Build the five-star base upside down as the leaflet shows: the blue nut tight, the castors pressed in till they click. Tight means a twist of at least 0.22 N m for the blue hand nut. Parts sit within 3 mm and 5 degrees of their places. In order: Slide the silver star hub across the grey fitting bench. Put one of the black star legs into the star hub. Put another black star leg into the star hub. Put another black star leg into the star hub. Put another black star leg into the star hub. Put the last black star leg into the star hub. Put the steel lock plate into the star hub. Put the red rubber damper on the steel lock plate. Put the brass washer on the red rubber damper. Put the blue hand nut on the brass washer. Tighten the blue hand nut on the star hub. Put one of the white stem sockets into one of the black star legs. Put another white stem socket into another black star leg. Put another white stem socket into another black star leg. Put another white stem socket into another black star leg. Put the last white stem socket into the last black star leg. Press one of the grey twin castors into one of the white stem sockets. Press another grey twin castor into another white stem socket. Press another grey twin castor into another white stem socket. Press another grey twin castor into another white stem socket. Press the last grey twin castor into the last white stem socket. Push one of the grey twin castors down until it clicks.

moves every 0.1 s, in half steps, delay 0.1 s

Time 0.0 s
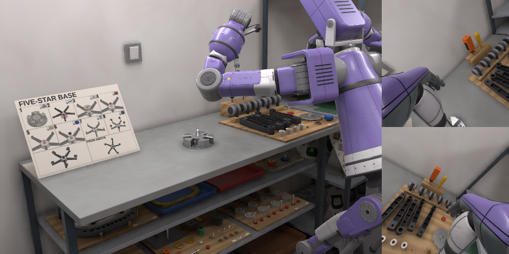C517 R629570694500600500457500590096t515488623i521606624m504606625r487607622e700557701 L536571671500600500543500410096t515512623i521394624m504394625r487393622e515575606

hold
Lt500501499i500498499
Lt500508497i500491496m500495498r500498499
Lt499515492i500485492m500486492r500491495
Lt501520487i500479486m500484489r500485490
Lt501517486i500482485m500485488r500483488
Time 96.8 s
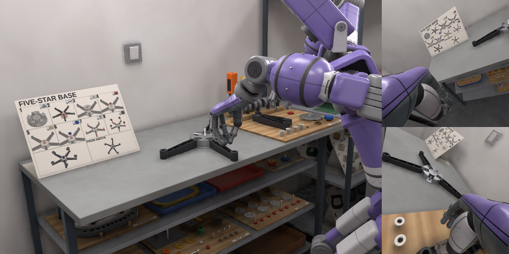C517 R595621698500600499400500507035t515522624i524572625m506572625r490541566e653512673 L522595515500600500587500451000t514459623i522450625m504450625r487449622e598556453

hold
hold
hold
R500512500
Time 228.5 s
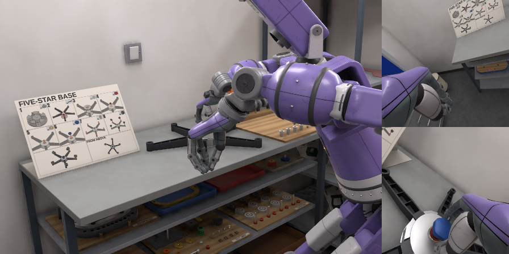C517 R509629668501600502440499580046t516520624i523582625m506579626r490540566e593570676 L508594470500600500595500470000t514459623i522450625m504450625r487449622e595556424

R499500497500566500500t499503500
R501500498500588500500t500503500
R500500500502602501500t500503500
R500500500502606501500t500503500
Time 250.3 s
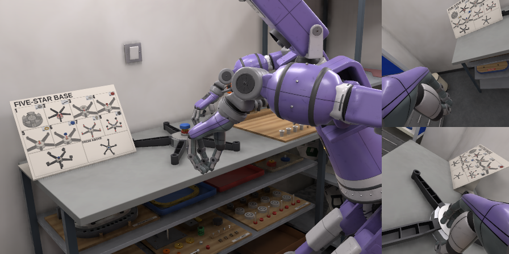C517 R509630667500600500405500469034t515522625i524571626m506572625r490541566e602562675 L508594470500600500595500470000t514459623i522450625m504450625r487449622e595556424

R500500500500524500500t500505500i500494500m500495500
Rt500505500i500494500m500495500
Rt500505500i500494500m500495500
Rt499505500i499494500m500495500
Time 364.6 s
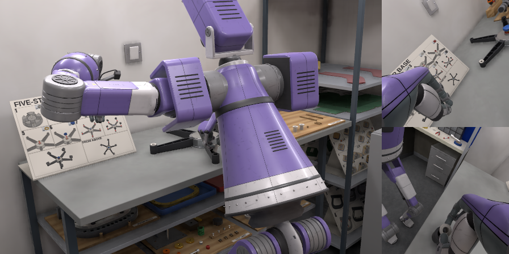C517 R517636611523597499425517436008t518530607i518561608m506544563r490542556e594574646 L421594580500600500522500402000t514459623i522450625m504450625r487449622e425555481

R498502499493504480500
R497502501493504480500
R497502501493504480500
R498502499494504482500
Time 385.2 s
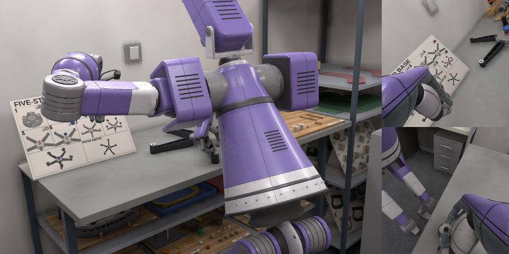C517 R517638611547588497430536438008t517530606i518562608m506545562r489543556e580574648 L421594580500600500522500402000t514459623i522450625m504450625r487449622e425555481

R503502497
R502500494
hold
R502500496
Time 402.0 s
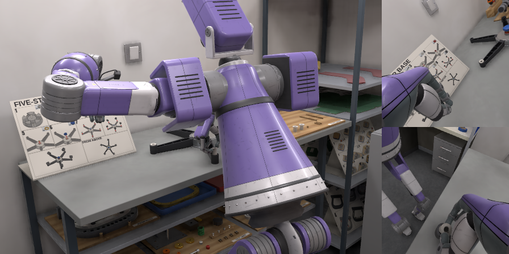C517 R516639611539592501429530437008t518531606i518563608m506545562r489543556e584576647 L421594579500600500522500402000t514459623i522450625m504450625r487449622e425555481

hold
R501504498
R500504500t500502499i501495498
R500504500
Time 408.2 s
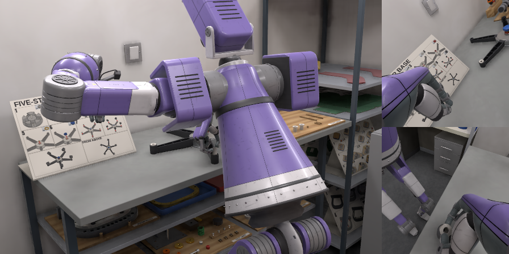C517 R516638610545589498430534437008t517530607i519561607m506545563r490543556e580577648 L421594580500600500522500402000t514459623i522450625m504450625r487449622e425555481

hold
R501502498
R501500498
R503500497
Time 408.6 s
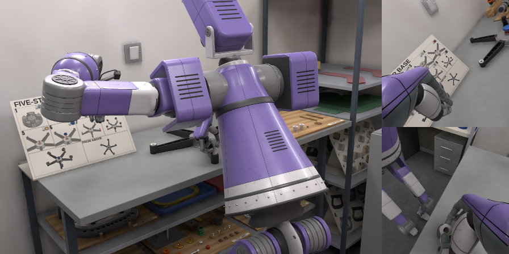C517 R516638611545589498430534437008t517530607i519562607m506545563r490543556e580577648 L421594579500600500522500402000t514459623i522450625m504450625r487449622e425555481

R502500496
R499498497
hold
R498502499t500503498r500500499
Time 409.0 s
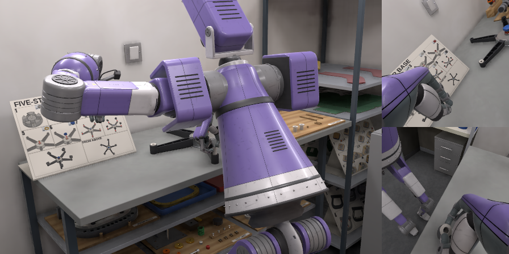C517 R517638610545589498430534437008t517530607i518562607m506545563r490543556e580576648 L421594580500600500522500402000t514459623i522450625m504450625r487449622e425555481

R498504499
R498504499
hold
R499502502
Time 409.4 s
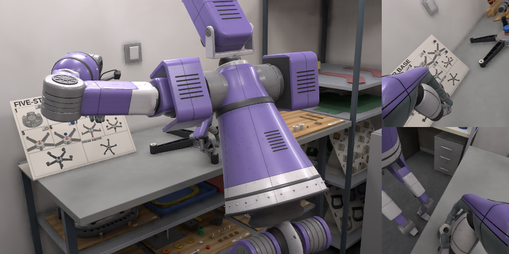C517 R516638610545589498430534437008t517530607i519562607m506545563r490543555e580576648 L421594580500600500522500402000t514459623i522450625m504450625r487449622e425555481

R497500501
hold
R500502500
hold
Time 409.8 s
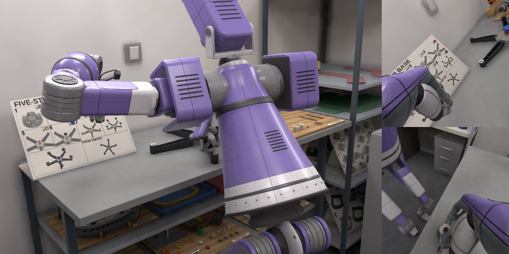C517 R516638610545589498430534437008t517530607i519561607m506545563r490543555e580577648 L421594580500600500522500402000t514459623i522450625m504450625r487449622e425555481

R500504500
hold
R500504500
Rt501503497i500497500
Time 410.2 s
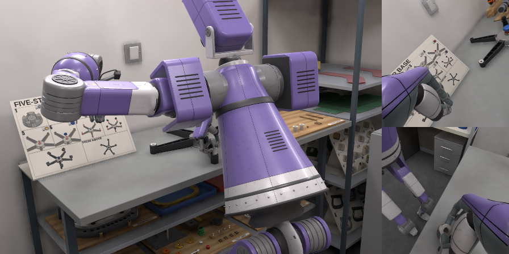C517 R516638610545589498430534437008t517530607i519561607m506545563r490543555e580577648 L421594580500600500522500402000t514459623i522450625m504450625r487449622e425555481

hold
R503504499
hold
R503502499
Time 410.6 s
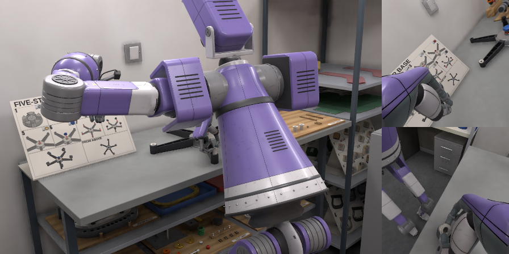C517 R516638610545589498430534437008t518530607i518562607m506545563r490543555e580577648 L421594580500600500522500402000t514459623i522450625m504450625r487449622e425555481

R502502501
hold
R503504499498500499500
R502504496
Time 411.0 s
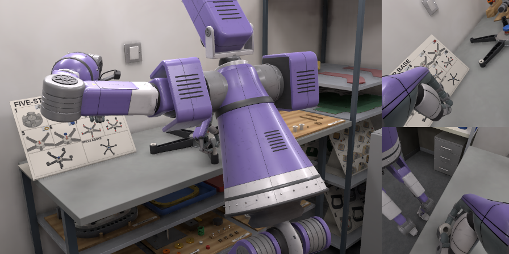C517 R516638610545589498430534437008t518530607i518562608m506545563r490543555e580577648 L421594579500600500522500402000t514459623i522450625m504450625r487449622e425555481

R502502496
R502500501
hold
R501502503
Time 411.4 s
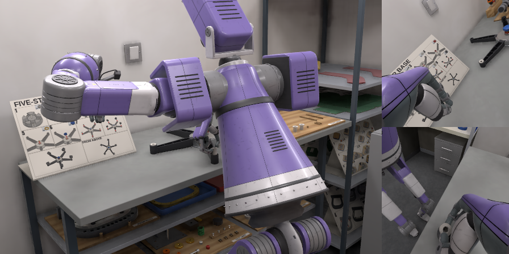C517 R516638610545589497430533437008t519530606i518562608m506545563r490543555e580577648 L421594580500600500522500402000t514459623i522450625m504450625r487449622e425555481

R501504503
hold
R500504500
hold
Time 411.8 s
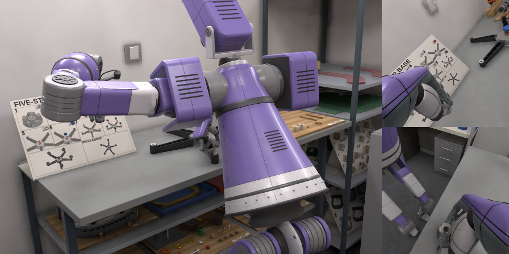C517 R516638611545589497430533437008t518531606i518562608m506545563r490543555e580577648 L421594579500600500522500402000t514459623i522450625m504450625r487449622e425555481

R500500500
R502500501
R502502501
hold
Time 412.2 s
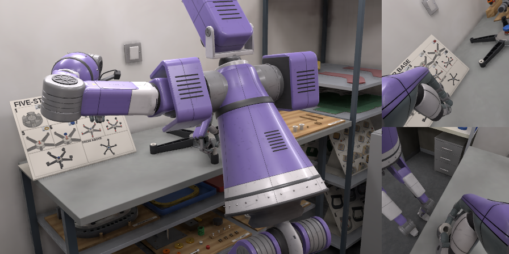C517 R516638611545589497430533437008t519531606i518562608m506545563r490543555e580577648 L421594579500600500522500402000t514459623i522450625m504450625r487449622e425555481

R500504500
Rt499502498i501495497
hold
R503500499
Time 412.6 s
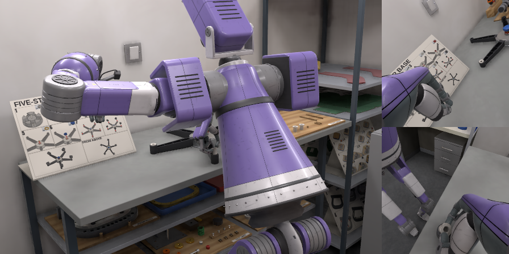C517 R516639611545589497430533437008t518531606i518562608m506545563r490543555e580577648 L421594580500600500522500402000t514459623i522450625m504450625r487449622e425555481

R503500499
R502502501
R502504501
R500504500
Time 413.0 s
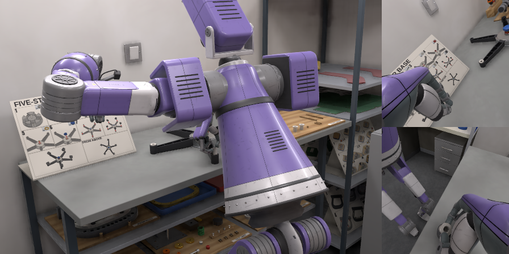C517 R517639611545589497430533437008t518531606i518563608m506545563r490543555e581577648 L421594579500600500522500402000t514459623i522450625m504450625r487449622e425555481

R500506500
hold
hold
hold
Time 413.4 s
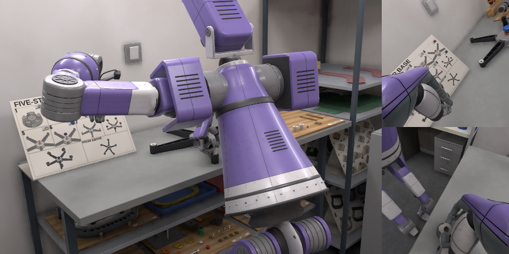C517 R516639611545589497430533437008t518530606i518562607m506545563r490543555e580577648 L421594580500600500522500402000t514459623i522450625m504450625r487449622e425555481

hold
R503504499498498499500
hold
R501502498500500500500
hold
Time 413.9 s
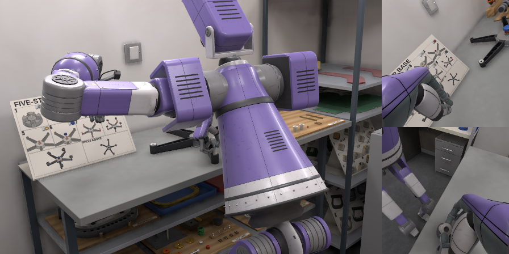C517 R516639611546589496431533436008t518530606i518562607m506545563r490543555e580577648 L421594580500600500522500402000t514459623i522450625m504450625r487449622e425555481

R502504501
R500502500
R501500498
R503500497
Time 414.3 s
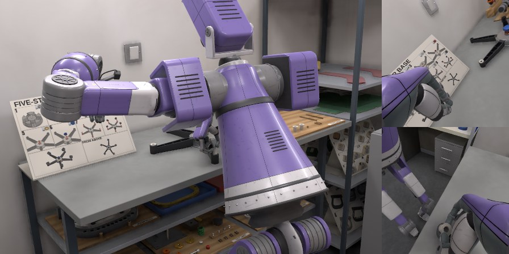C517 R516639611545589496430533436008t518530606i518562607m506545563r490543555e580577648 L421594579500600500522500402000t514459623i522450625m504450625r487449622e425555481

R503500499
R498498499
hold
R497498501
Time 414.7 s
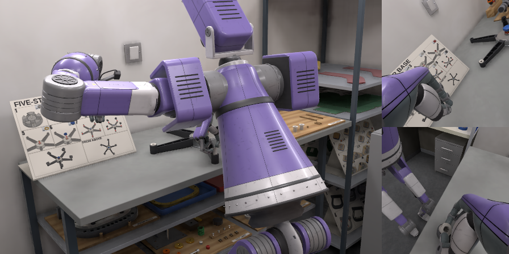C517 R516639611545589496430533436008t518531606i518562607m506545563r490543555e581577648 L421594580500600500522500402000t514459623i522450625m504450625r487449622e425555481

R497496503
R497498501
R500502500
R500504500
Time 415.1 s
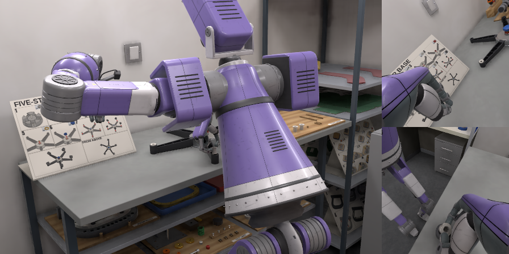C517 R516638611545589497430533436008t518531606i518562607m506545563r490543555e580577648 L421594580500600500522500402000t514459623i522450625m504450625r487449622e425555481

R500504500
R500504500
R500504500
R500504500
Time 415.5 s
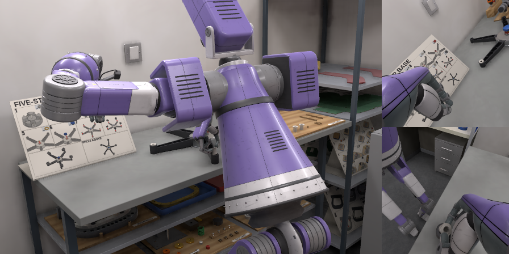C517 R516639611545589497430533436008t518530606i518562607m506545563r490543555e580577648 L421594580500600500522500402000t514459623i522450625m504450625r487449622e425555481

hold
R504500502
hold
R503498499
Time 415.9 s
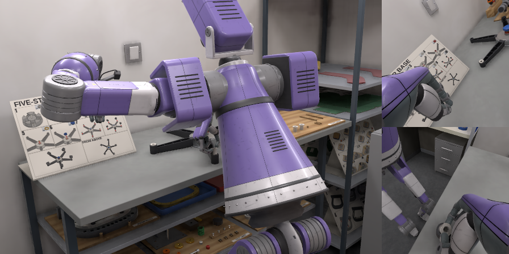C517 R517639611545589496430533436008t518531606i518562607m506545563r490543555e580577648 L421594580500600500522500402000t514459623i522450625m504450625r487449622e425555481

R503496499
R503498499
hold
R500504500
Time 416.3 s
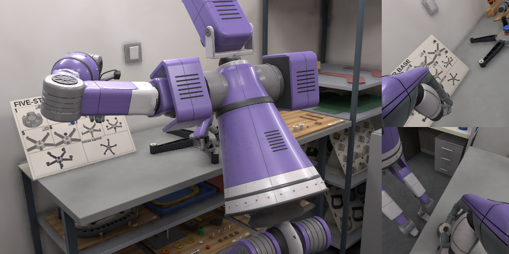C517 R517638611545589497430533436008t518531606i518562607m506545563r490543555e581577648 L421594579500600500522500402000t514459623i522450625m504450625r487449622e425555481

R500504500
R500504500
hold
R501504498
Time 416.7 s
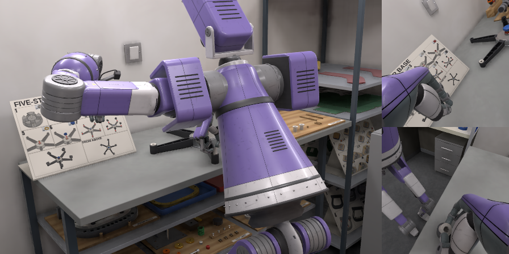C517 R517639611545589497430533436008t518531606i518562607m506545563r490543555e581577648 L421594580500600500522500402000t514459623i522450625m504450625r487449622e425555481

R503502499
R503500497
R502500494
hold
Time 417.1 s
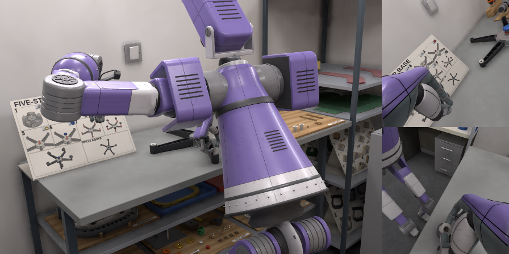C517 R517639611545589496430533436008t518531606i518562607m506545563r490543555e581577648 L421594580500600500522500402000t514459623i522450625m504450625r487449622e425555481

R501498498
R500500500
R499502502
R499504502
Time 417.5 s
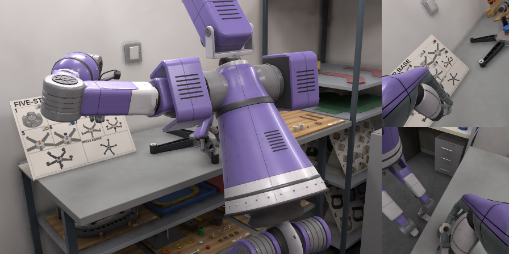C517 R517638611545589496430533436008t518531606i518562607m506545563r490543555e581577648 L421594579500600500522500402000t514459623i522450625m504450625r487449622e425555481

R500504500
hold
R501504498
R499502497t499502499
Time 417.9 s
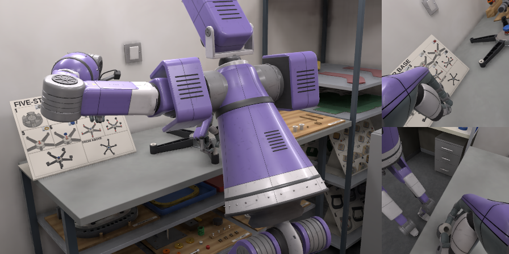C517 R517639611545589496430533436008t518531606i518562607m506545563r490543555e581577648 L421594580500600500522500402000t514459623i522450625m504450625r487449622e425555481

R497500497
hold
R501502498
R502504501
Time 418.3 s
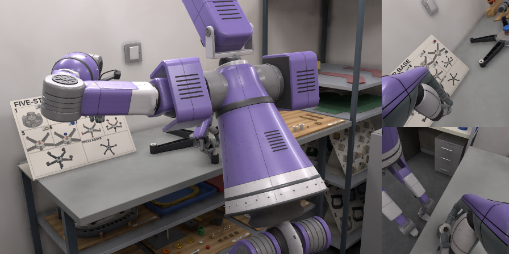C517 R516639611545589497430533436008t518530607i518562607m506545563r490543555e580577648 L421594580500600500522500402000t514459623i522450625m504450625r487449622e425555481

hold
R503506499
hold
R499502497
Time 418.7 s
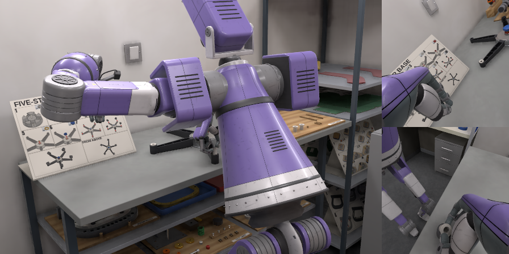C517 R517639611545589497430533436008t518530607i518562607m506545563r490543555e581577648 L421594580500600500522500402000t514459623i522450625m504450625r487449622e425555481

R498500499t499502498i500496500m500500501r500499501
R500502500
hold
hold
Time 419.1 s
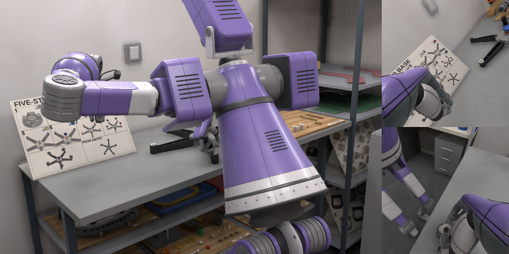C517 R516639611545589496430533436008t517530607i518562608m506545564r490542556e580577648 L421594579500600500522500402000t514459623i522450625m504450625r487449622e425555481

R500504500
hold
R498502499
R497500501t500503498i501496498m500501499r500501500
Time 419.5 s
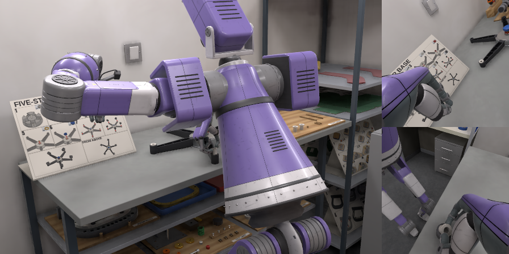C517 R516639611545589496430533436008t517530607i518562608m506545564r490542556e580578648 L421594580500600500522500402000t514459623i522450625m504450625r487449622e425555481

R497500501
R499498502
R499498502
R499502502
